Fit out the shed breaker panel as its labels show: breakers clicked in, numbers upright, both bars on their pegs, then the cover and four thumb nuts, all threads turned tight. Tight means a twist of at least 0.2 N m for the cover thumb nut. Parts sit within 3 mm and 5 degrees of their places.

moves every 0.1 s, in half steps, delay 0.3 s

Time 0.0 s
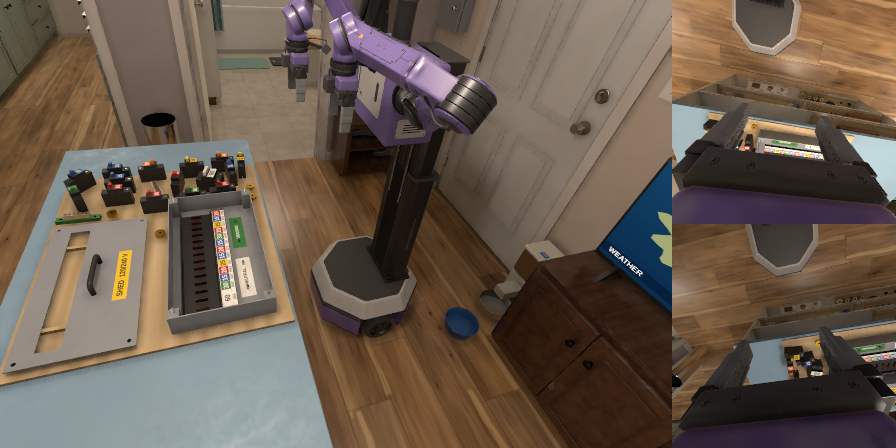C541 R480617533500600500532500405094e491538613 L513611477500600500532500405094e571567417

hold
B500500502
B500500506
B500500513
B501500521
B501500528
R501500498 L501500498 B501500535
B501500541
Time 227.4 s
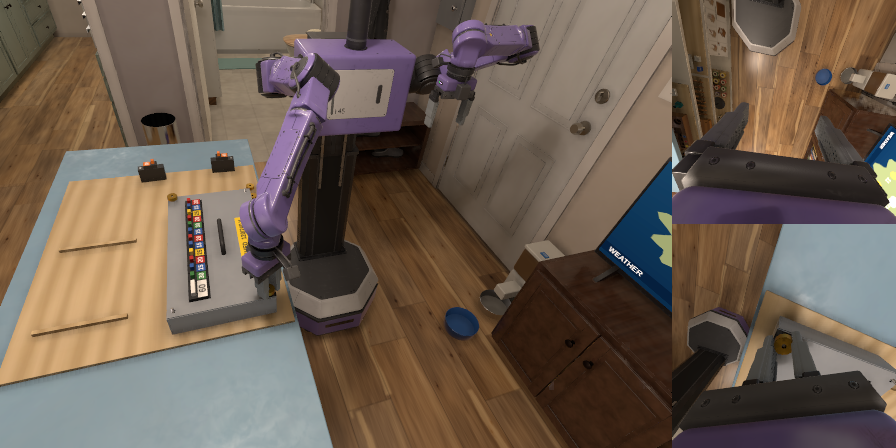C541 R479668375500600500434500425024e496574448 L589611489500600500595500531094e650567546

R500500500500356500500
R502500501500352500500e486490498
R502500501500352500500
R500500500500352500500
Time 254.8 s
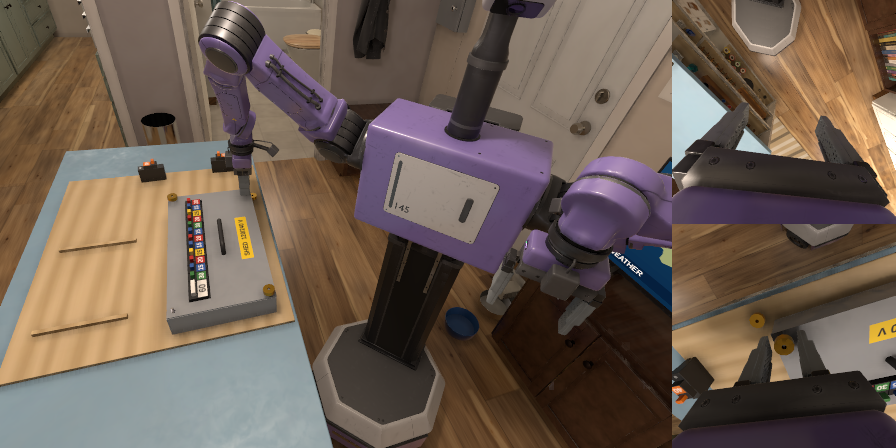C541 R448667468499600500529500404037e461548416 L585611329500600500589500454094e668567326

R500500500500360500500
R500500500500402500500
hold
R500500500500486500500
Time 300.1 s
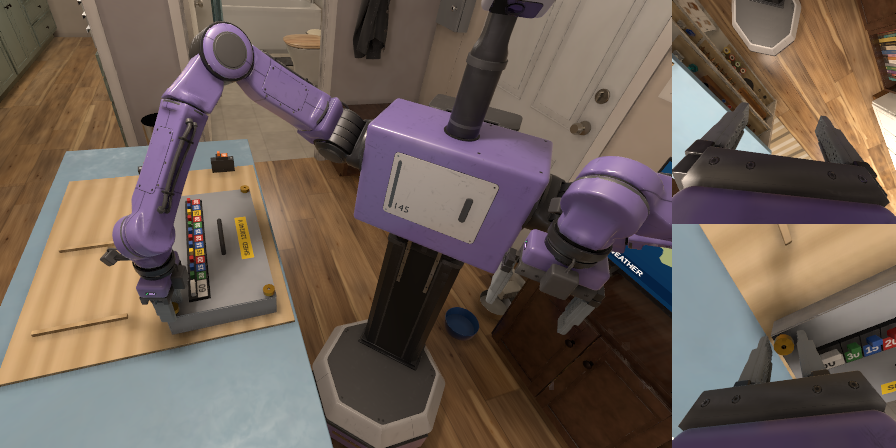C541 R431667359500600500493500600037e456554414 L585611329500600500589500454094e668567326

R499500502500600500500
R499500502500638500500
R499500502500648500500
R499500502500648500500
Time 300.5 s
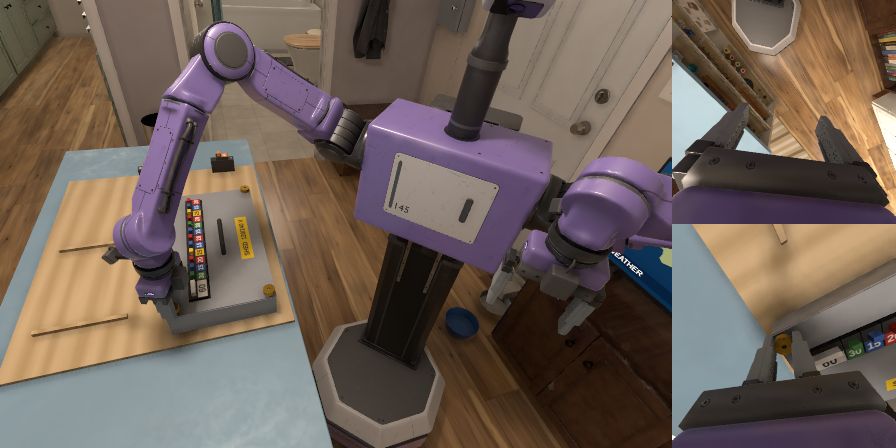C541 R431667359500600500507500600025e457554414 L585611329500600500589500454094e668567326

R499500502500648500500
R499500502502648501500
R499500502502648501500e550494440
R499500502502648501500
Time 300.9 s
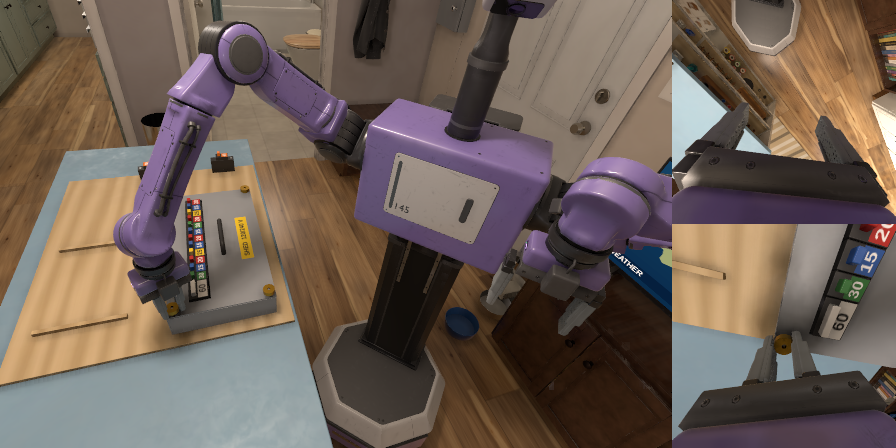C541 R431667359500600499582500557024e464550405 L585611329500600500589500454094e668567326

R499500502503648499500
R499500502503648499500
R499500502501648498500
R499500502500646500500
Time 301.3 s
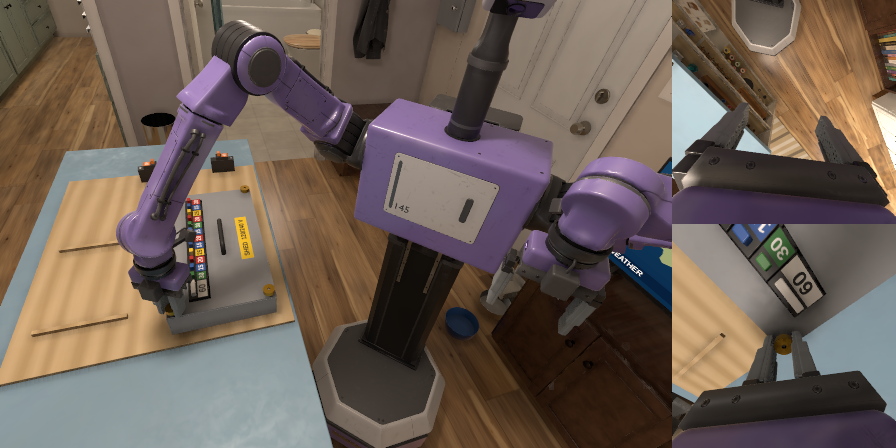C541 R431667359500600499596500471024e472548395 L585611329500600500589500454094e668567326

R499500502500646500500
R499500502500646500500
R499500502501648498500
R499500502501648498500e539522458
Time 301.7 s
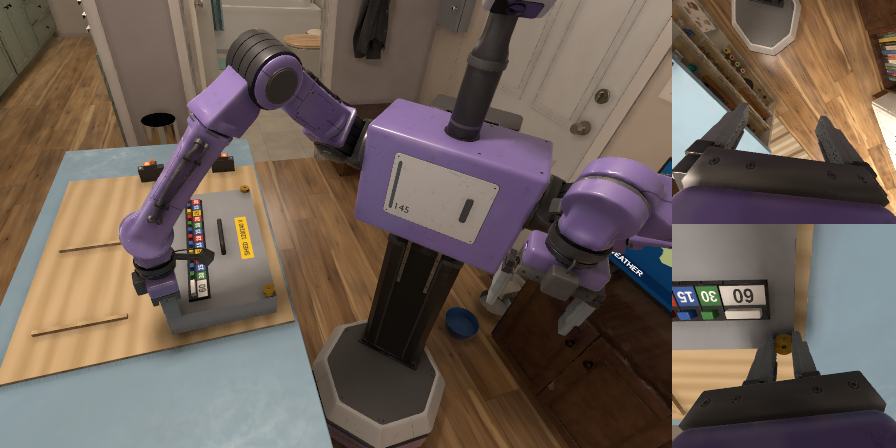C541 R431667359500600499537500407024e479550387 L585611329500600500589500454094e668567326

R499500502501648498500
R499500502502648501500
R499500502502648501500
R499500502503648499500
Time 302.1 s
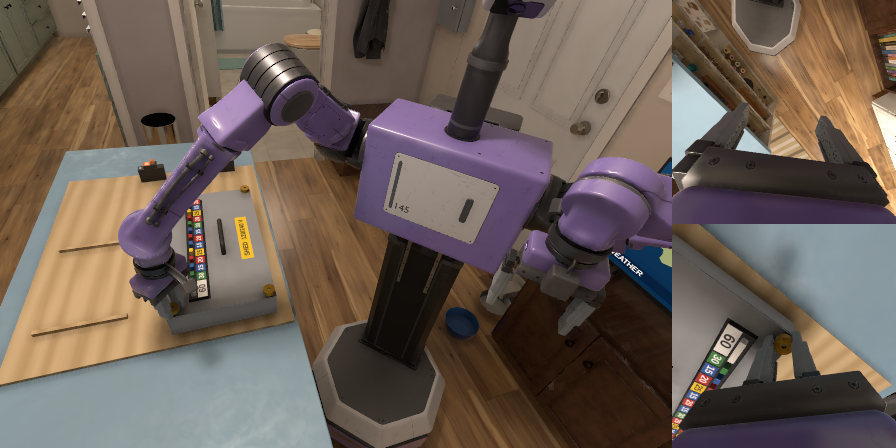C541 R431668359500600499451499413024e486552380 L585611329500600500589500454094e668567326

R499500502501644498500
R499500502501630498500e522522478
R499500502500602500500
R499500502500528500500
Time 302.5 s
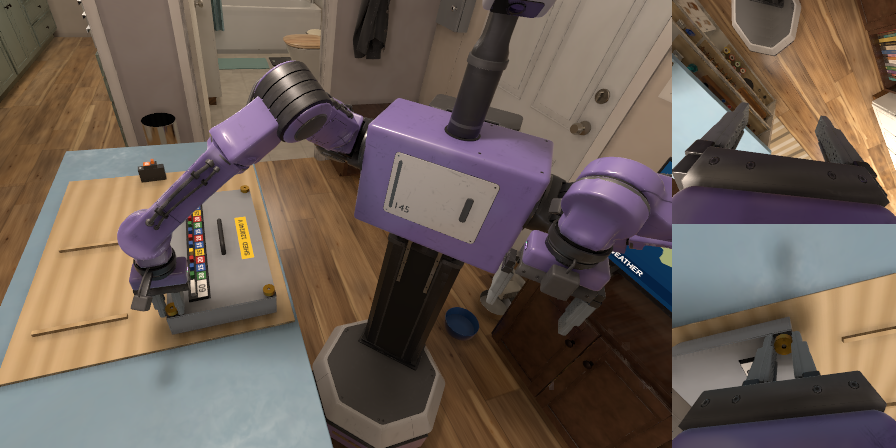C541 R431668359500600499401500485024e491556375 L585611329500600500589500454094e668567326

R499500502500454500513
R499500502502392501500
R500500500500366500500e479484519
R501500498500354500500
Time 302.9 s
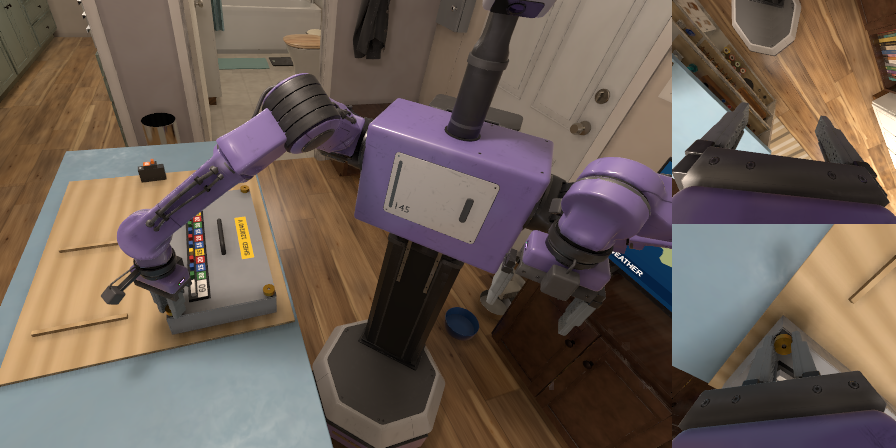C541 R431668359500600499405500532027e494559372 L585611329500600500589500454094e668567326

R500500500500352500500
R500500500500352500500
R500500500500352500500
R500500500500352500500e471482531
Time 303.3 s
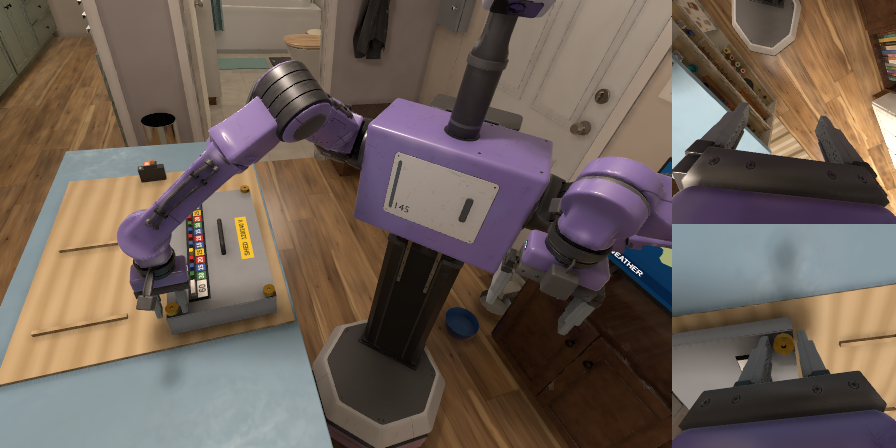C541 R431668359500600500411500454037e491556375 L585611329500600500589500454094e668567326

R500500500499352502500
R500498500499354502500
R500498500500354500500
R500498500500354500500
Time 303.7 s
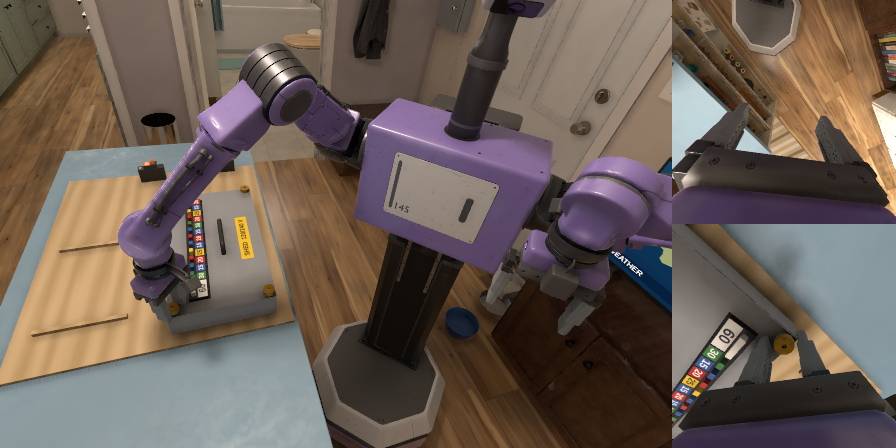C541 R431668359500600500480500402037e485553381 L585611329500600500589500454094e668567326

R499500502500352500500
R500500500500352500500
R502500501500352500500
R500500500499354502500
